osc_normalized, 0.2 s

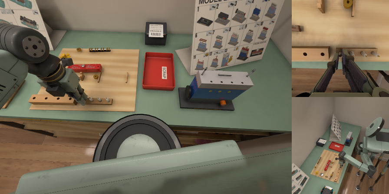R 469 216 47, 0 0 -100, -17 -99 0, 9. Base. Head -8 61. Camera 221 -9 448, 48 -7 -88, -15 -99 0

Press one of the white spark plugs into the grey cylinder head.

[0.000, 0.000, 0.067, 0.000, 0.000, 0.000, 1.00, 0.000, 0.000, 0.000, 0.000, 0.000]
